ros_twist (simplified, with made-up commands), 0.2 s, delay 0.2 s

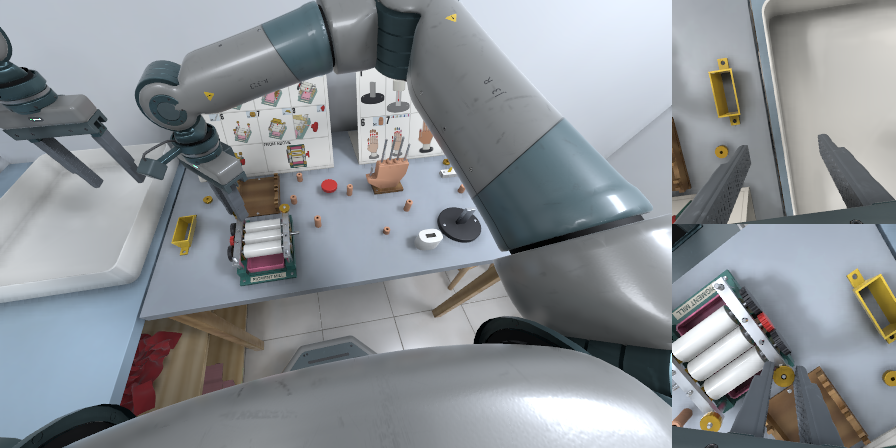R 490 155 85, 0 1 -100, 70 71 1, 24. L 582 399 147, 1 0 -100, 2 100 0, 80. Camera 126 -10 499, 56 -11 -82, -19 -98 0

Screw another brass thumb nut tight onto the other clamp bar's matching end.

right_twist: {linear: {x: -0.004, y: -0.003, z: 0.000}, angular: {x: 0.01, y: 0.00, z: -2.14}}
right_gripper: {position: 0.000}
left_twist: {linear: {x: 0.000, y: 0.000, z: 0.000}, angular: {x: 0.00, y: 0.00, z: 0.00}}
left_gripper: {position: 0.080}
